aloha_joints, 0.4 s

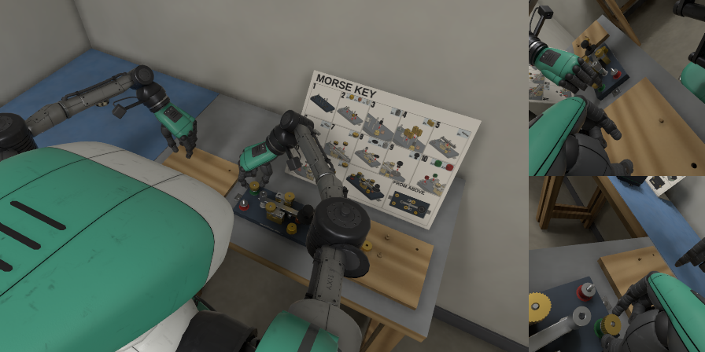R joints 84 -2 -87 38 118 -79 -87, 520 85 50, 0 0 -100, -52 85 0, 14, tips 15 27 124, 15 67 125, 7 45 69, -10 42 61, -22 41 56. L joints 86 61 -87 76 123 -79 -83, 502 301 93, 0 0 -100, 6 100 0, 15, tips 15 -25 124, 15 -68 126, 6 -43 74, -10 -40 66, -21 -39 59. Torso joints 285. Base. Camera -45 -220 849, 58 28 -77, 44 -90 1
[1.499, 1.061, -1.512, 1.331, 2.155, -1.373, -1.457, 0.16, 0.015, -0.025, 0.124, 0.015, -0.068, 0.126, 0.006, -0.043, 0.074, -0.010, -0.040, 0.066, -0.021, -0.039, 0.059, 1.458, -0.033, -1.525, 0.657, 2.061, -1.384, -1.525, 0.15, 0.015, 0.027, 0.124, 0.015, 0.067, 0.125, 0.007, 0.045, 0.069, -0.010, 0.042, 0.061, -0.022, 0.041, 0.056, 0.285, 0.000, 0.000, 0.000]

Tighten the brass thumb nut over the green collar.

[1.499, 1.061, -1.512, 1.331, 2.155, -1.373, -1.457, 0.16, 0.015, -0.025, 0.124, 0.015, -0.068, 0.126, 0.006, -0.043, 0.074, -0.010, -0.040, 0.065, -0.021, -0.039, 0.059, 1.459, -0.032, -1.525, 0.659, 2.061, -1.383, -1.524, 0.08, -0.002, 0.032, 0.124, 0.031, 0.062, 0.125, 0.007, 0.045, 0.069, -0.010, 0.042, 0.062, -0.021, 0.041, 0.056, 0.285, 0.000, 0.000, 0.000]
